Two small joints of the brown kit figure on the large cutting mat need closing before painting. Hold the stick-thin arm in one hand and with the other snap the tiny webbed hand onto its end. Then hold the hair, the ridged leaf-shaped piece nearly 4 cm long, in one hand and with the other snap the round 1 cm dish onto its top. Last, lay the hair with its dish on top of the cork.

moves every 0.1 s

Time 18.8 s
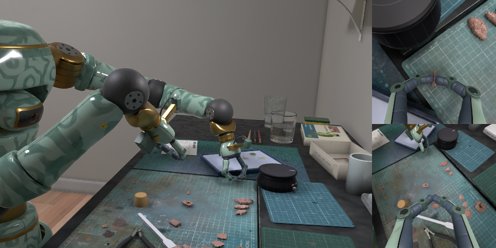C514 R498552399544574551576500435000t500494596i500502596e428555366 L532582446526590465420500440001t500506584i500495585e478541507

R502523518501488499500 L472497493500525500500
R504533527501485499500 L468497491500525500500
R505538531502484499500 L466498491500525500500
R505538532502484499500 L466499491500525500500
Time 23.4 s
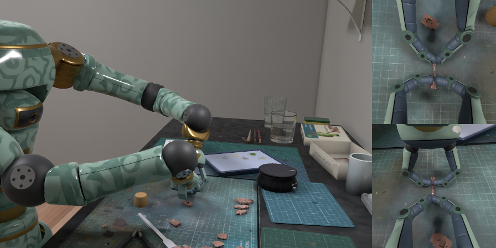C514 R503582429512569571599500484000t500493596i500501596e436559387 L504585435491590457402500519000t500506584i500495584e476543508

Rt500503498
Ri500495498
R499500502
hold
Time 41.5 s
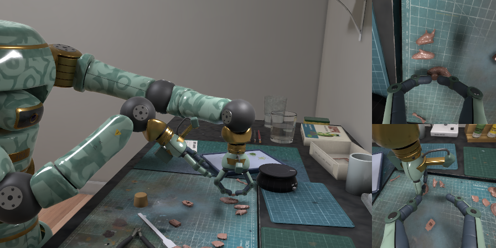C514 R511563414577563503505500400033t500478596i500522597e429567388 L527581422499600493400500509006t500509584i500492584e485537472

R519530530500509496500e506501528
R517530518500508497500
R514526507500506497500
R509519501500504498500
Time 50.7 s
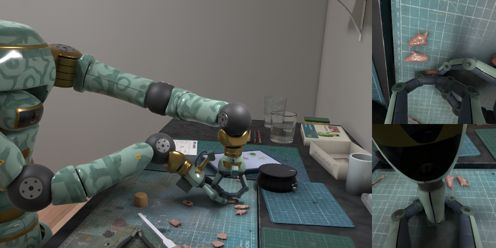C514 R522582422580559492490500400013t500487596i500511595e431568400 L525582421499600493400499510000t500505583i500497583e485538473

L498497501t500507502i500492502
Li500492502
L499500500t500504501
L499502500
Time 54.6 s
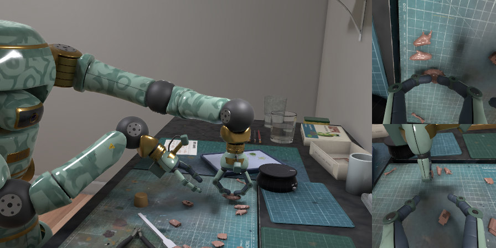C514 R507573419579560493491500400038t500475596i500524597e424574395 L526580421499600493401499510005t500509584i500492585e485537472

R481483464501497503500e492499470 L481490498500502500500e502497510
R480486458501496504500 L472490498
R480490456500496504500 L466492497500502500500
R481493456500497504500 L462494497500502500500
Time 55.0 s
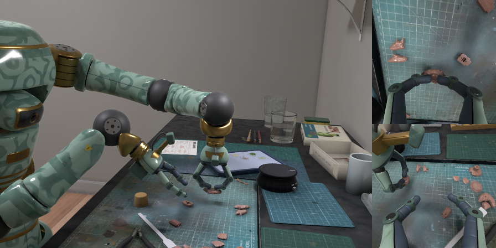C514 R499568402576565497497500400038t500475596i500524597e419574382 L514577420499600493401500513005t500509584i500492585e485537478

R481494455500497505500 L462495497500502500500
R481493456500497505500e484492468 L462495497
R481492457500497504500e484490469 L462496496500501500500
R483492461500497503500e485491474 L462496496500502500500
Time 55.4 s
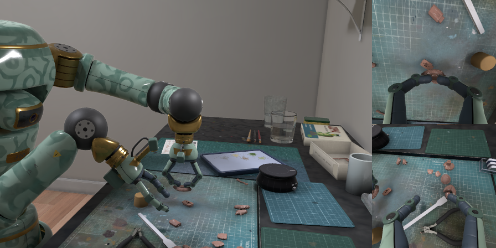C514 R492565383572570501501500400038t500475596i500524597e412571369 L498575418499600493401500515005t500509584i500492585e485539482

R485492467500497503500 L463497497500502500500
R489493477 L469498498500502500500
R493495486500499501500 L475499499
R496498494 L483500499
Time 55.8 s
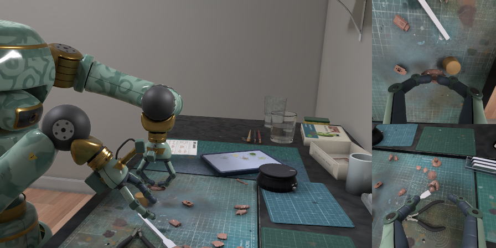C514 R488563374570571503504500400038t500475596i500524597e407568362 L486574417499600493402500518005t500509584i500492585e484541482

L490500499500501500500
L495500500
hold
hold
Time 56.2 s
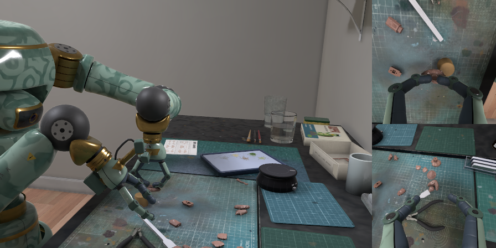C514 R488563374570572503504500400038t500475596i500524597e407568362 L484575417499600493402500518005t500509584i500492585e484542482

Lt500498499i500506496
R499499500
hold
hold
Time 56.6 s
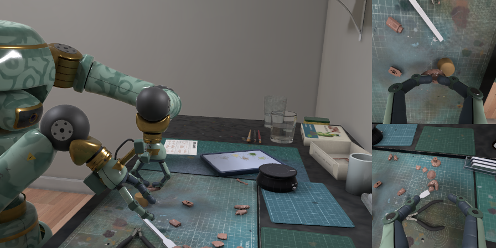C514 R488563374570571503504500400038t500475596i500524597e407568362 L484575417499600493402500518006t500509585i500493584e484542482

hold
hold
hold
L500500501
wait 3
L495500500
L490501500t500497498i500504497
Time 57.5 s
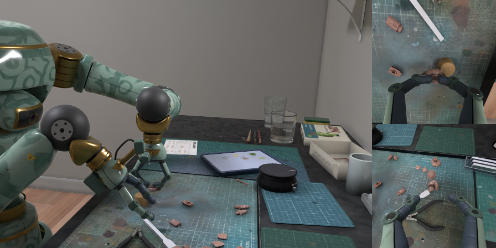C514 R488563374570572503504500400038t500475596i500524597e407568362 L484575417499600493402500518006t500509585i500493584e484542482

L487502499
L488502499
L492503500
L496503501
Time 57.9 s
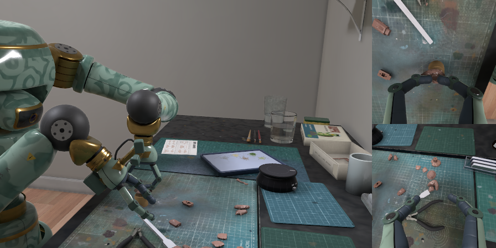C514 R488563374570571503504500400038t500475596i500524597e407568362 L480576417499600493402500518006t500509585i500493584e483543482

L499503501
Li500503498
L499501500t500499500i500501500
Lt500501500i500499500
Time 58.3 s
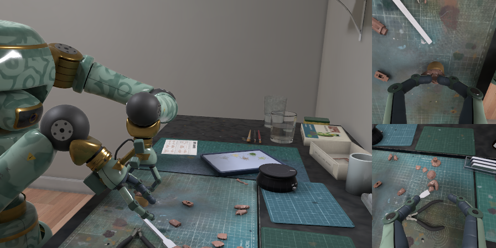C514 R488563374570572503504500400038t500475596i500524597e407568362 L480577417499600493402500518006t500509584i500493584e483544482

Lt500504500i500497500
Lt500506501i500495500
Lt500506500i500493500
hold
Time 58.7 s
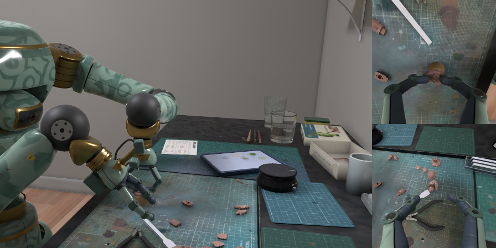C514 R488563374570572503504500400038t500475596i500524597e407568362 L479578417499600493402500518013t500513584i500489584e483544482

Lt500503500
hold
Lt500500501
Lt500499500
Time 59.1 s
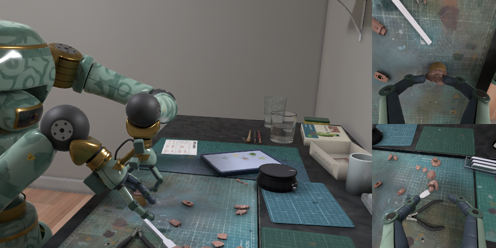C514 R488563374570572503504500400038t500475596i500524597e407568362 L479578417499600493402500518021t500516584i500485584e483544482

hold
hold
hold
L499495501
L499489502498500500500t500506500i500494500
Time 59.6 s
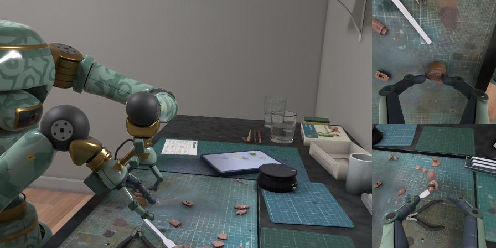C514 R488563374570572503504500400038t500475596i500524597e407568362 L479576417499600493402500518020t500515584i500485584e483544482

L495477505492500502500t500513501i500488501
L491467509487500503500
L491470510488500502500
L493480507492500501500
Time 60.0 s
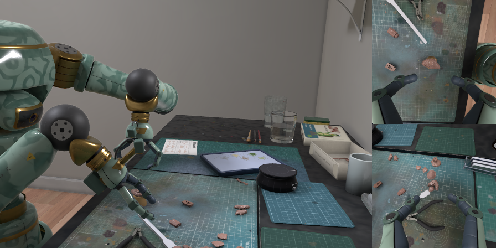C514 R488563374570571503504500400038t500475596i500524597e407568362 L477565420496597478402500518043t500528585i500474585e483541488

L496491503496500501500
L498497501
Lt500500499
hold
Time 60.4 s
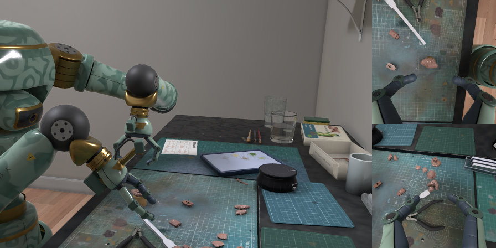C514 R488563374570572503504500400038t500475596i500524597e407568362 L476564420495597476402500518044t500528585i500473585e483541490

hold
hold
hold
hold
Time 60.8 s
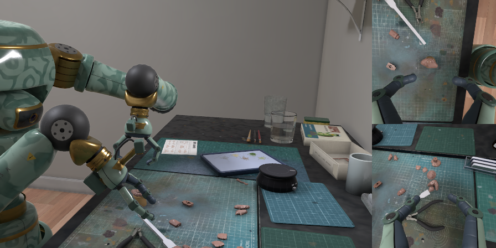C514 R488563374570571503504500400038t500475596i500524597e407568362 L476564420495597476402500518045t500528584i500473585e483541490

hold
hold
hold
hold
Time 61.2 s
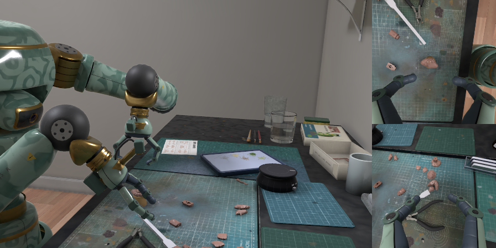C514 R488563374570571503504500400038t500475596i500524597e407568362 L476564420495597476402500518045t500528584i500473585e483541490

done
